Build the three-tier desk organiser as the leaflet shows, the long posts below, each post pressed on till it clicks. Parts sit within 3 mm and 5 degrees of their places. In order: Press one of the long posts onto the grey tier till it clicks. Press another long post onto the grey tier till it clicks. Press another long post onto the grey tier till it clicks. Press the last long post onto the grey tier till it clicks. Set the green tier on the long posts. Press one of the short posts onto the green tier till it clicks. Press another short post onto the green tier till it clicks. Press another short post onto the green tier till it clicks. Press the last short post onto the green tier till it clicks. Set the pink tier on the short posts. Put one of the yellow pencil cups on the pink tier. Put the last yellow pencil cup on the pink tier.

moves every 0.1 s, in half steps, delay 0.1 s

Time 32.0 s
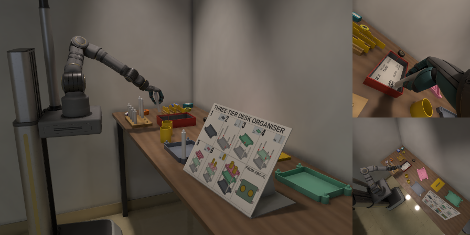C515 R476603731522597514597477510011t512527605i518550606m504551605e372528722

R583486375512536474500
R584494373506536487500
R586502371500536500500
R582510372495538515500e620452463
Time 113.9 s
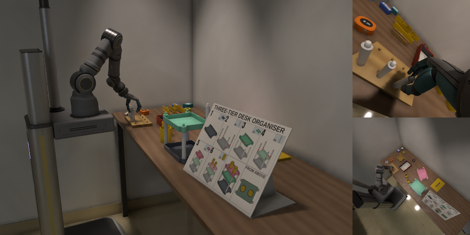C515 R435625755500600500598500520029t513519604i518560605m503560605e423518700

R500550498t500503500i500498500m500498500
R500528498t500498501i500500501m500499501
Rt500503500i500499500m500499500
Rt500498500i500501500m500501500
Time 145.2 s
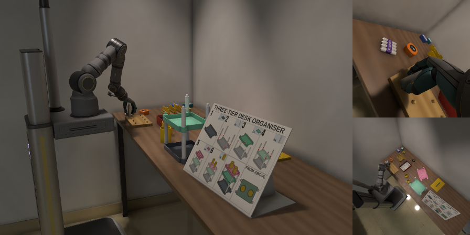C515 R426632781500600500574500567025t513522604i518558605m504559605e424527710

Rt500498500i500501500
Rt500503500i500497500m500496500
Rt500506500i500494500m500494500
Rm500494499
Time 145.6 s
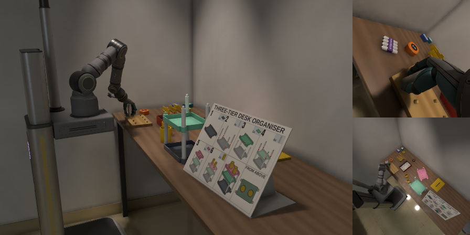C515 R426633781500600500574500567022t513522605i518556606m504557606e424528710

Rt500505500i500494500m500494500
Rt500505500i500494500m500494500
Rt500500499i500494500m500495500
Ri500499499m500494499
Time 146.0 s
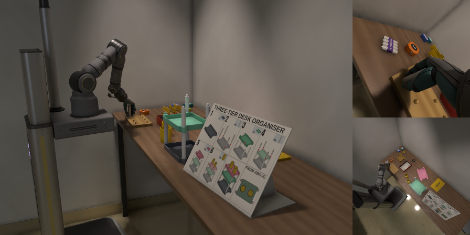C515 R426633781500600500574500567013t513525605i518551606m504550606e424528710

Rt500506499i500496499m500498499
Rt501513497i500495498
Rt501514497i500494498m500499499
Rt501510497
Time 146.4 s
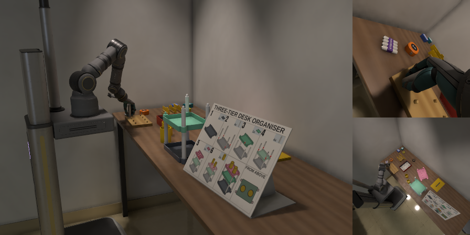C515 R426633781500600500574500567011t513526605i518550606m504550606e424528710

Ri499494498m500497498
hold
hold
R502480498t501510498
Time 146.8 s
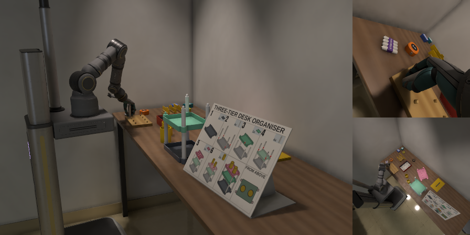C515 R426633781500600500574500567011t513526604i518550606m504550605e424528710

R502460498t501510497
R509434494500502500500
R519422487502504498500t501511497i499493498
R545424470507510497500m500496499
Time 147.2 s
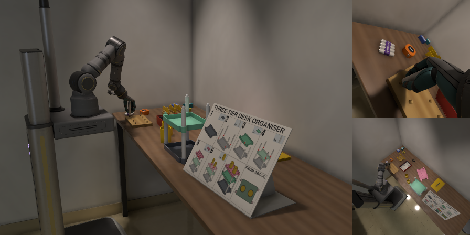C515 R427625780500600500575500566011t513527604i518550606m504550605e423522707

R573434452511516496500e497448436
R599446434516522493500
R613456425518528491500
R617462417519532487500i500492497m500496498
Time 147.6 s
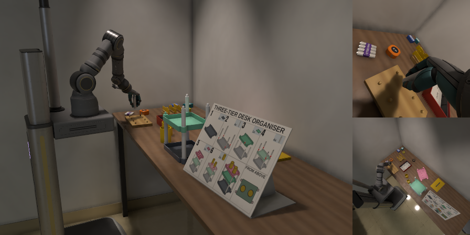C515 R440616772503600507581493558011t513527605i517550606m503550606e422514696

R615466415521536486500t501512496
R609468414524538484500
R603472417524540484500
R594474419526542483500
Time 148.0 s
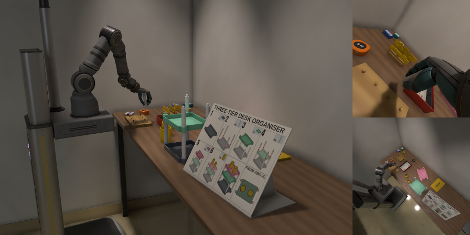C515 R458610759514597518590480539011t513527604i518550605m503550605e421510688

R588476418524542482500e507494467
R582474417524542482500e507496467
R579472412522542482500
R579470404520544484500
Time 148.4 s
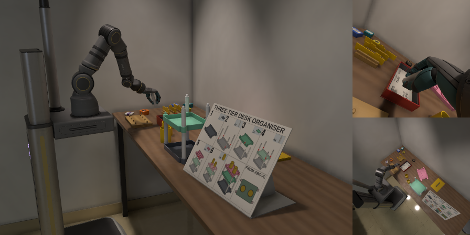C515 R471606747527593526594468515010t513527604i518550605m503550605e421509683

R579468393517546485500
R576466385512546490500
R571462380509546498500
R566460377503544505500
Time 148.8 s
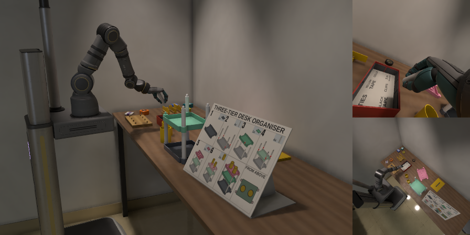C515 R484601729539589525592462489010t513527604i518550605m503550605e419506678

R558458375497544514500
R547458377494544519500
R539460379493544525500
R526464383494544527500
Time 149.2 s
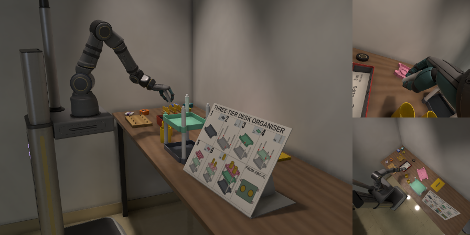C515 R492595709536592514590470467010t513527604i518550605m503550605e411502674

R517468385496542530500
R508470381496540532500
R503472376496540532500
R496474369496540532500
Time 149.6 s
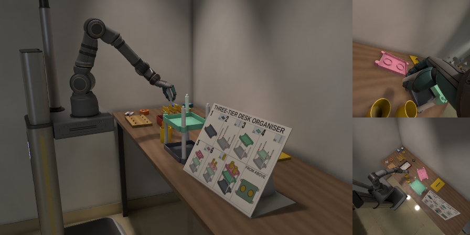C515 R494590690523597505584483448010t513527604i518550605m503550605e405500672

R489478363496538530500
R484482358496534528500
R480486357499530524500
R479490363500526520500
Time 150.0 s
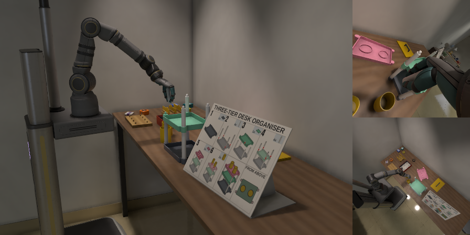C515 R491587668508600500574494433010t513527604i518550605m503550605e402499670

R478498375501522516500
R482510409500516512500
R490522441
R495520473499504504500
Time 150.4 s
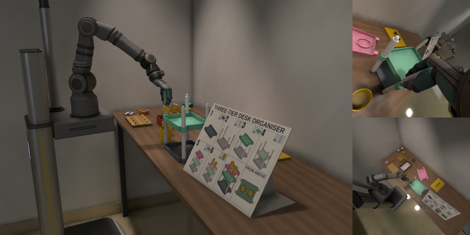C515 R488588652501600500567500426010t513527604i518550605m503550605e401499668

hold
R500506498
R500502500
hold
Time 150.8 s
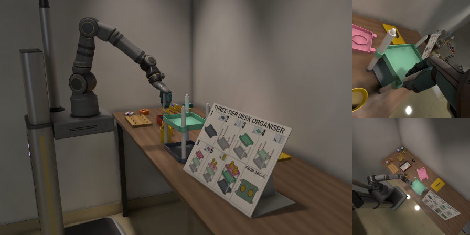C515 R488589650500600500566500425010t513527604i518550605m503550605e402500667

hold
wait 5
R501514504
R503528507
R503536507
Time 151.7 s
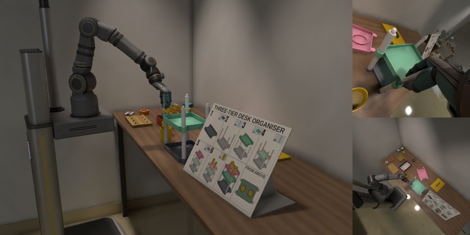C515 R488591651500600500567500425010t513527604i518550605m503550605e403500667

R501536504
R502534500
R500536500
R502536500
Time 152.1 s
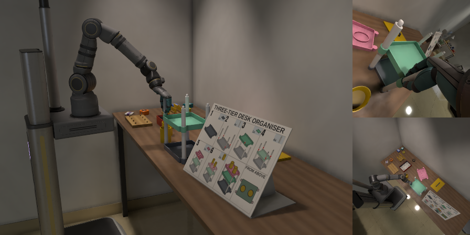C515 R488596651500600500567500425010t513527604i518549605m503549605e407501666

R500538500
R500536500
R500532502
R500518502
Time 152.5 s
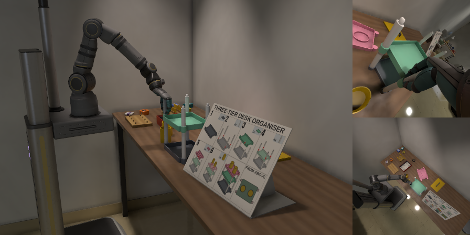C515 R488597651501600500567500425009t512526604i518548605m503549604e408501666

R500506502
R498496502
R498492502
R500492502
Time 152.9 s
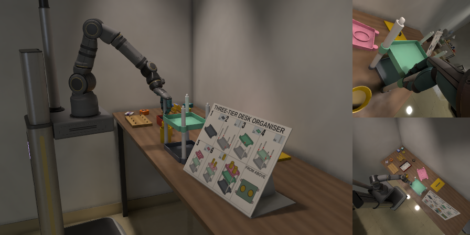C515 R488597651500600501567501425010t513527604i518548605m503549605e407501666

hold
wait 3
R500496500
hold
hold
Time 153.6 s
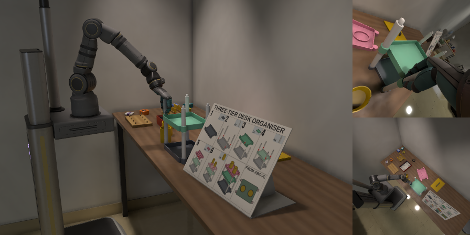C515 R488596651500600500567501425010t513527604i518549605m503550605e407501666

R500498502t501509498i499495498m500497499
R500502502t500503500i500498500m500499500
Rt500499500i500501500m500501500
R500496500t500500499i500499500m500500499
R500470500t500500499i500500499m500501499
R500440500t500499500i500501500m500501500
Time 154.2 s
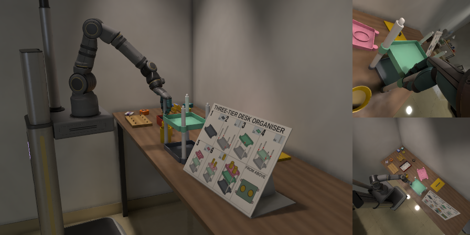C515 R488596651500600500567500425013t513525604i518550606m503551605e406501666

R500400500t500495500i500504499m500505500
R502378502t500497500i500504499
R507376506500498500500t500499500i500503500m500503500
R518392512498496498500t500502500m501500500
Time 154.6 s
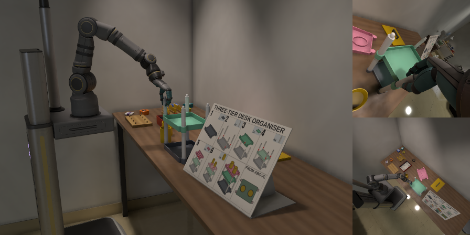C515 R488581651500600500566500425020t512522604i518554605m503555605e397499669

R545420528497490495500
R577448544496484489500i499500500
R604474560493476482500
R619496567493472476500
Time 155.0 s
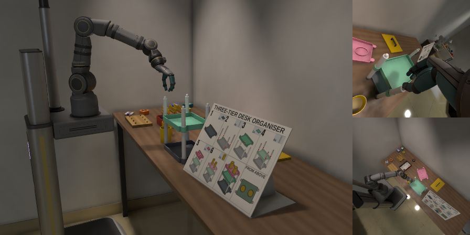C515 R495569655503600498570496429018t513524604i518555605m504555605e400499669

R617520567489468471500e576520487
R611542565488466467500
R599566563487466465500
R589584565485468462500
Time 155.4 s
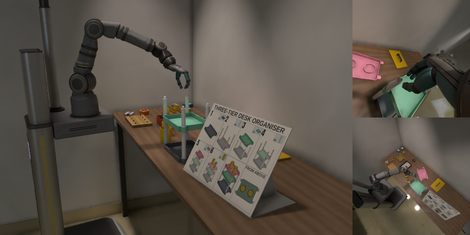C515 R514571665519598494579481442018t513524604i517555605m504555605e412503667

R580602569484470466500
R572614570484468470500
R566624566484466476500
R557630561485462483500
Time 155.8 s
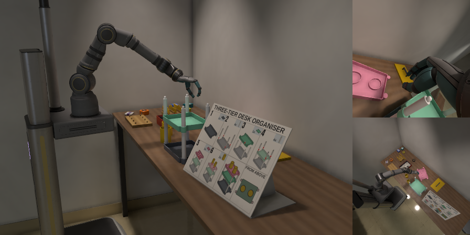C515 R527586675537593490583463458018t513524604i517555605m504555605e427511670

R549638553488460487500e591586496
R538642542489460492500e584592486
R529644530493464494500e577598481
R520640520495470497500e567598481
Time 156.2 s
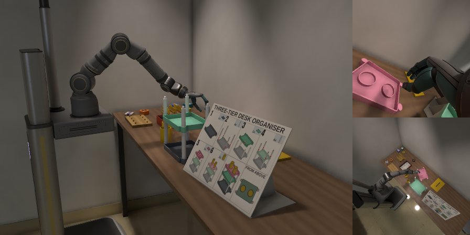C515 R535607683544589491587455479018t513524604i517555605m504555605e440524669

R510620512496478499500
R505592507498486500500
R500554502
R500528500500496500500
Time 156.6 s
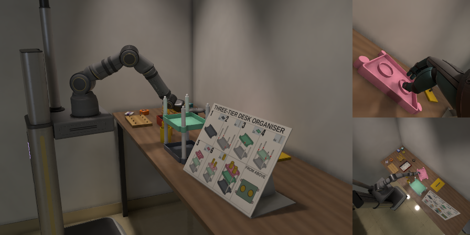C515 R537625686546589494588454490018t513524604i517555605m504555605e447536668

hold
R500502500
hold
hold
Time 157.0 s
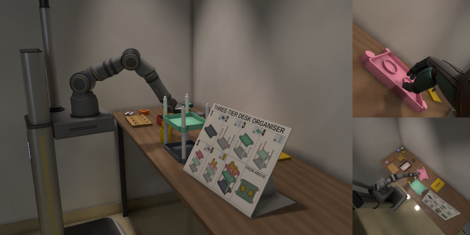C515 R537627686546589495588454491018t513524604i517555605m504555605e448537667

hold
R500522500t500501500i500498500m500498500
R500544500t500503500m500499500
R502556500t500501500i500499500m500499500
R502552500t500503500i500499500m500499500
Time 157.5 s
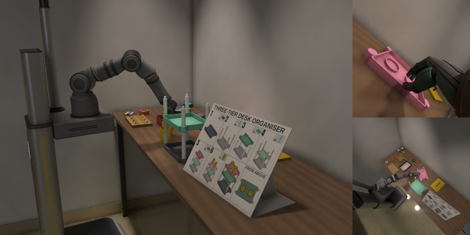C515 R537632686546589495588454491015t513526604i517553605m504554605e449541668

R500538498t500501500i500499500m500498500
R500524498m500499500
R500512500t500505499i500497499m500498499
R500506500t500502500i500497500m500497500
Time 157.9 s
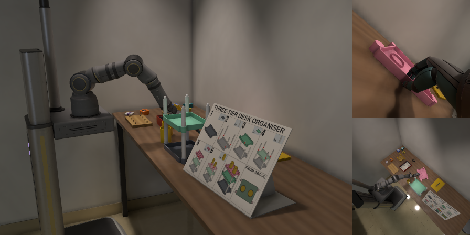C515 R537637686546589495588454491012t513528604i517552605m504552605e451545668

Rt500503500i500499500m500499500
Rt500500501m500499501
Rt500503500i500496500m500496500
Rt500504500
Rt500499500m500495500
